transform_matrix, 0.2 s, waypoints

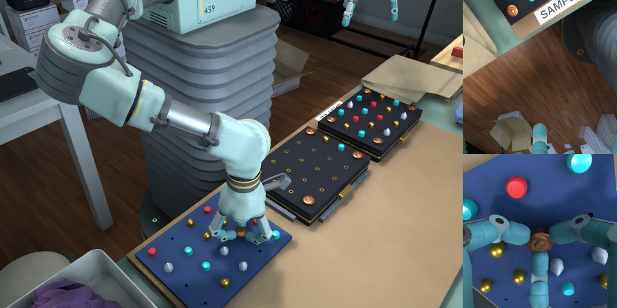R 479 -320 43, 0 0 -100, 62 -78 0, 21, tips 0 -19 131, 16 9 132, -16 9 132. L 343 295 304, 0 0 -100, 0 -100 0, 142, tips 0 82 147, 71 -41 147, -71 -41 147. Base. Camera 796 -679 661, -53 55 -64, 72 70 1
right matrix: 0.783 0.623 -0.001 0.479 0.623 -0.783 -0.003 -0.320 -0.003 0.001 -1.000 0.043; gripper: 0.021; thumb: 0.000 -0.019 0.131; index: 0.016 0.009 0.132; middle: -0.016 0.009 0.132
left matrix: 1.000 0.000 -0.002 0.343 0.000 -1.000 -0.001 0.295 -0.002 0.001 -1.000 0.304; gripper: 0.142; thumb: 0.000 0.082 0.147; index: 0.071 -0.041 0.147; middle: -0.071 -0.041 0.147
base: 0.000 0.000 0.000

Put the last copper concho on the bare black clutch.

right matrix: 0.783 0.622 -0.001 0.479 0.622 -0.783 -0.003 -0.317 -0.002 0.002 -1.000 0.066; gripper: 0.006; thumb: 0.000 -0.018 0.130; index: 0.013 0.008 0.131; middle: -0.013 0.008 0.131
left matrix: 1.000 0.000 -0.001 0.343 0.000 -1.000 -0.001 0.295 -0.001 0.001 -1.000 0.304
base: 0.000 0.000 0.001
